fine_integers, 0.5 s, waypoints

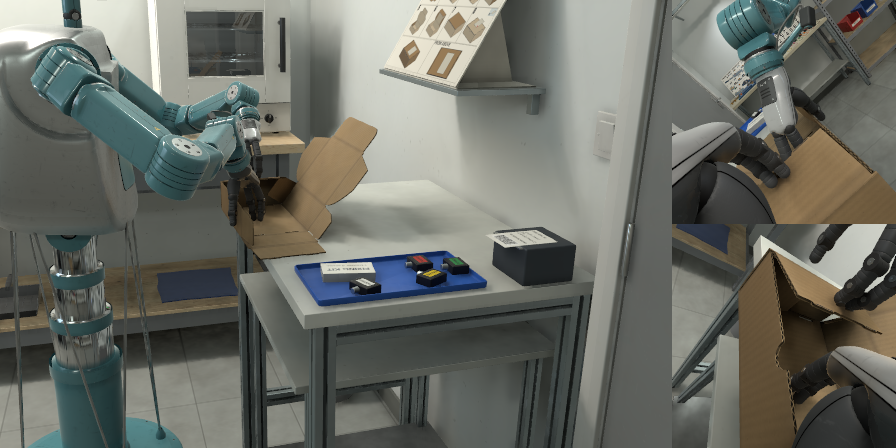R 390 -109 946, -3 -18 -98, 58 80 -16, 91, tips 16 -4 124, 21 102 125, 4 102 125. L 423 49 1013, 2 -21 -98, -10 97 -21, 73, tips 15 -2 125, 21 -89 126, 4 -91 125. Base. Camera 226 -1705 1442, 22 93 -30, 97 -23 1
39039,-10938,94554,9437,29508,-2840,9051,1557,-366,12406,2069,10178,12539,430,10192,12518,42326,4891,101342,-1536,31078,-3317,7297,1518,-194,12491,2135,-8917,12557,389,-9066,12484,0,0,0

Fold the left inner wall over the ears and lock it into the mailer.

38865,-11135,93558,9530,29738,-3407,9301,1442,-333,12408,2067,10165,12542,516,10850,12546,42854,4045,100484,-1520,30142,-7645,3545,1538,-1527,12421,2136,-6695,12520,397,-6847,12503,-39,3,2
